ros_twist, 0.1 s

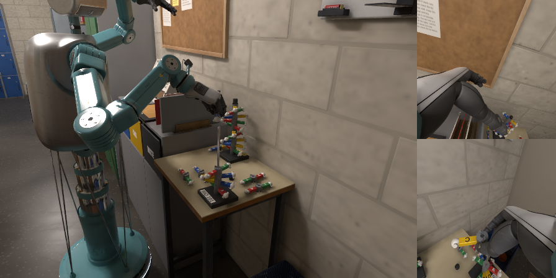R 404 -472 326, 53 24 -82, 40 -91 0, 14, tips 15 25 124, 15 64 125, 7 45 65. L 433 51 666, 31 -78 -55, -92 -39 4, 96, tips 15 12 123, 21 -106 124, 4 -106 125. Base. Camera -58 -1225 595, 45 80 -38, 87 -49 0

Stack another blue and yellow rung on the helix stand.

right_twist: {linear: {x: -0.063, y: -0.131, z: -0.021}, angular: {x: -0.02, y: 0.03, z: -0.14}}
right_gripper: {position: 0.000}
right_thumb: {thumb_x: 0.000, thumb_y: 0.000, thumb_z: 0.000}
right_index: {index_x: 0.000, index_y: 0.000, index_z: 0.000}
right_middle: {middle_x: 0.000, middle_y: 0.000, middle_z: 0.000}
left_twist: {linear: {x: 0.000, y: 0.000, z: 0.000}, angular: {x: 0.00, y: 0.00, z: 0.00}}
left_gripper: {position: 0.096}
left_thumb: {thumb_x: 0.000, thumb_y: 0.000, thumb_z: 0.000}
left_index: {index_x: 0.000, index_y: 0.000, index_z: 0.000}
left_middle: {middle_x: 0.000, middle_y: 0.000, middle_z: 0.000}
cmd_vel: {linear: {x: 0.000, y: 0.000}, angular: {z: 0.00}}
